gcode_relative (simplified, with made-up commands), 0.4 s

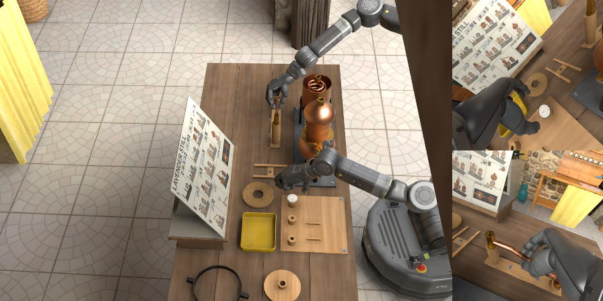R 658 -260 127, 10 36 -93, 98 -18 3, 7, tips 15 33 124, 24 56 125, 6 56 125, -10 40 63, -21 39 57. L 661 151 125, 2 -1 -100, -91 42 -2, 66, tips 15 -6 124, 24 -87 125, 6 -87 125, -10 -40 66, -21 -39 59. Base. Camera 910 1281 1636, -2 -66 -75, -99 9 -5

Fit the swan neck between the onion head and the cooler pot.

T1 G91 G1 X-0.2 Y-0.2 Z8.0 A0.0 B0.0 C0.0 S0.0
T1 M100 (ring) 0.2 -0.2 -3.9
T1 M100 (little) -0.1 0.1 -3.6
T2 G91 G1 X0.0 Y0.0 Z0.0 A0.0 B0.0 C0.0 S65.1
